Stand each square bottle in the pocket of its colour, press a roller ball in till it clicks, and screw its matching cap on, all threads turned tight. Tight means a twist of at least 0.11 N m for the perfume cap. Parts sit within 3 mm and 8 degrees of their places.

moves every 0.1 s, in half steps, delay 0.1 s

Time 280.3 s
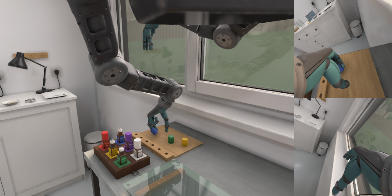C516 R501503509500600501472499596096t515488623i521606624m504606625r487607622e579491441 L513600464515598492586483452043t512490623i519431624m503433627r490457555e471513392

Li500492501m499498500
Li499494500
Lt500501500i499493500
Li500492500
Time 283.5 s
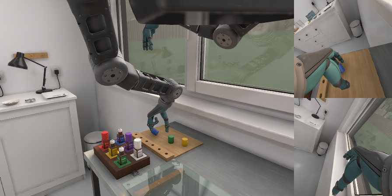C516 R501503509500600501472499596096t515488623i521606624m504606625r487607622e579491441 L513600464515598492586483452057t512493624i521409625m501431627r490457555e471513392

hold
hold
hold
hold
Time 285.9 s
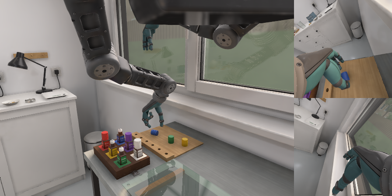C516 R501503509500600501472499596096t515488623i521606624m504606625r487607622e579491441 L507594468515598492586483452057t512493624i521409625m501431627r490457555e464510395

L505482498
L503492499
hold
hold
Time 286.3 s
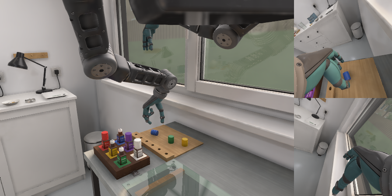C516 R501503509500600501472499596096t515488623i521606624m504606625r487607622e579491441 L508590467515598492586483452057t512493624i521409625m501431627r490457555e462509395

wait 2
Lt500501500i500499500m500501499
Lt500505500i498495500m501510493r500500501
Lt502512500i497492500m504523476r500501503
Lt503513500i495488499m504523461r500501505
Lt503514498i496492499m504512460r500503507
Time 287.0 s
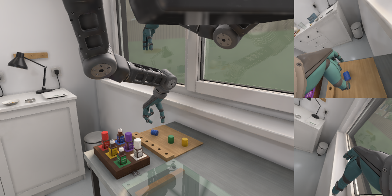C516 R501503509500600501472499596096t515488623i521606624m504606625r487607622e579491441 L508590467515598492586483452059t512498625i519404626m502443618r490457556e462509395

Lt502509498i497494498m501503472r500502507
Li499498499r500501506
Lm500501495r500500503
Lt500501500
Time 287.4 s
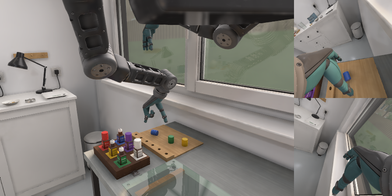C516 R501503509500600501472499596096t515488623i521606624m504606625r487607622e579491441 L508590467515598492586483452070t515511623i515398625m506456576r490460565e463509395

hold
hold
hold
hold
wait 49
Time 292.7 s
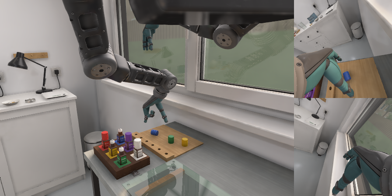C516 R501503509500600501472499596096t515488623i521606624m504606625r487607622e579491441 L508590467515598492586483452071t515512623i515396624m506457575r490460566e463509395

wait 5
L500496500497508503500t500483502i500512501
L502494501495518507500
L504494502491534511500t500485501i500513501e498484514
L504494500486550516500t500490500i500510500
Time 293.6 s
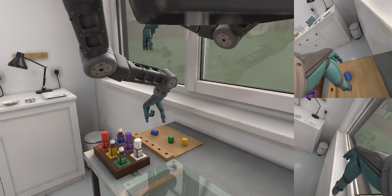C516 R501503509500600501472499596096t515488623i521606624m504606625r487607622e579491441 L508589467511599488582484445051t515498625i515408626m506457575r490460566e462509396

L507494499482566525500t500490500i500511500
L509496495484576532500t500488500i500510500
L513500490487582536500t500490500i500510500
L512502488491584540500t501489499i501512499m500500498r500500499e496482514
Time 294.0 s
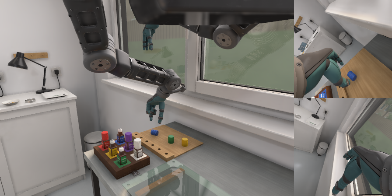C516 R501503509500600501472499596096t515488623i521606624m504606625r487607622e579491441 L508588466479596479544490411030t515484625i515421626m506457575r490460566e463504400

L511504485497586542500t500500499i500504500m500500499r500501500e490482513
L510506482502586540500t500494499i500509499r500501500e483482510
L507510479507582538500t499502500i499498500m500500501r500500501e476486505
L503512479513578536500
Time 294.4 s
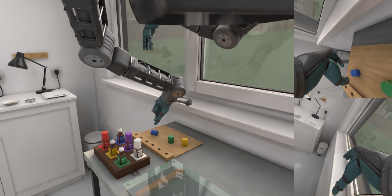C516 R501503509500600501472499596096t515488623i521606624m504606625r487607622e579491441 L509589464449586499494495400021t515479624i515430625m506457574r490460566e461502402

L501510483515568531500e466502492
L501510487515554522500t500501500e465514480
L500512491510534513500e475520478
L501512494506520507500e486516483
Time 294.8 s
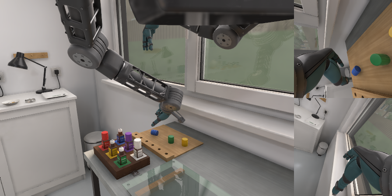C516 R500503509500600501472499596096t515488623i521606624m504606625r487607622e579491441 L509591462440572535450500414025t515481624i515426625m506457574r490460566e454503399

Le493508490
hold
L500500500500500500500
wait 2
L500510500
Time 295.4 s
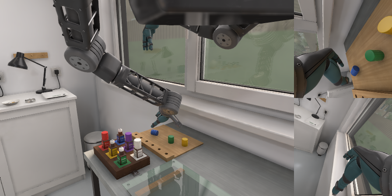C516 R501503509500600501472499596096t515488623i521606624m504606625r487607622e579491441 L509592461441571538446500416025t515481624i515426625m506457574r490460566e453504398

L499524502
L498540499
L500548500
L501544498
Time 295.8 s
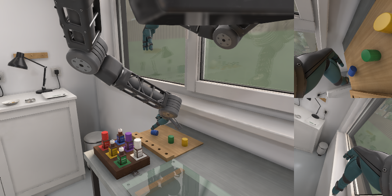C516 R501503509500600501472499596096t515488623i521606624m504606625r487607622e579491441 L509597461441571538446500416025t515481624i515426625m506457574r490460566e457507396

L500530500
L500514500
hold
hold
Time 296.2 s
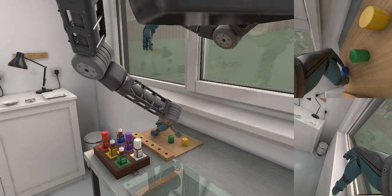C516 R501503509500600501472499596096t515488623i521606624m504606625r487607622e579491441 L509603462441571538446500416025t515481624i515426625m506457574r490460566e459509395

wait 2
Lt500495500i500505500
hold
Li500505500
Lt500496500i500505500
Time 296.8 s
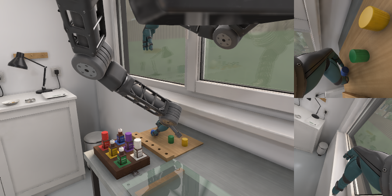C516 R501503509500600501472499596096t515488623i521606624m504606625r487607622e579491441 L509603462441571538446500416019t515477624i515430625m506457574r490460566e459509395

Lt500497500i500505500
Lt500496500i500505500
Lt500496500i500505500
L500498500t500496500i500505500
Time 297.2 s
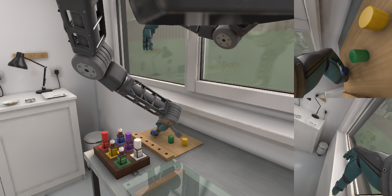C516 R501503509500600501472499596096t515488623i521606624m504606625r487607622e579491441 L509603462441571538446500416013t515473624i515435626m506457574r490460566e459509395

L500488500500498500500t500498500i500504499
L498474499498494495500t501492498i501509497m500500498r500500498e485486509
L492462499492478483500t501487496i502513495m500500497r500500497e474482510
L482456496488462473500t501486496i502513496m500500497e463484504
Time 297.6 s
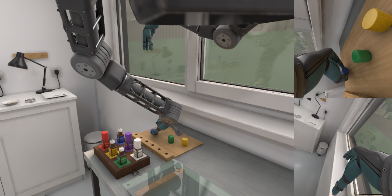C516 R501503509500600501472499596096t515488623i521606624m504606625r487607622e579491441 L509599461441573535449500414011t515473625i515437625m506456573r490460565e456507396

L471452492485446460500t501484496i502514496m500500497r500500497e449490493
L463448486487436451500m500500497r500500497e436492481
L452446481492430444500m500500497e425496467
L444448473498428445500t501486496m500500497r500500497e418500453
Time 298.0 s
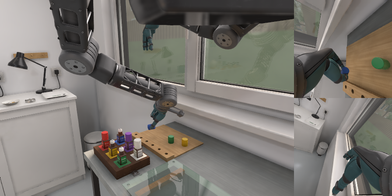C516 R501503509500600501472499596096t515488623i521606624m504606625r487607622e579491441 L504591459454588510480501402010t515472624i515437625m506456570r490460562e448505394

L438452466504430445500e414504438
L435456463513430447500m500500497r500499497e415504425
L433460459521430448500e420504413
L432464455526430450500m500500497r500499498e428504405
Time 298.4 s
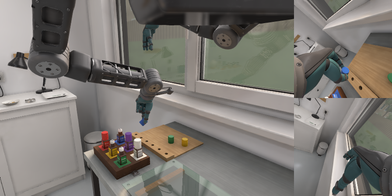C516 R501503509500600501472499596096t515488623i521606624m504606625r487607622e580491441 L492580451497600499537501407010t515472624i515437625m507456566r490459558e426506378

L434470451533430455500e441506402
L437474450538428458500m500499498r500499498e456510402
L442482453545428463500e473516407
L449490456549428469500e492522418
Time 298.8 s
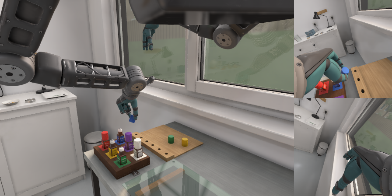C516 R500503509500600501472499596096t515488623i521606624m504606625r487607622e580491441 L481574444521595523573500432010t515472624i515437625m507456564r490458557e417507363

L460500461550434476500e510530437
L469508467545442483500
L476520474533458490500e530536461
L483528484519474495500e531530464
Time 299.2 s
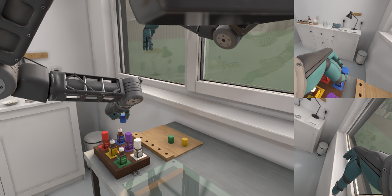C516 R501503509500600500472499596096t515488623i521606624m504606625r487607622e579491441 L471573437518577562596500472011t515472624i515437625m507455563r490458556e417512349

L491528492e525522472
L497522497e516514483
hold
L500504500
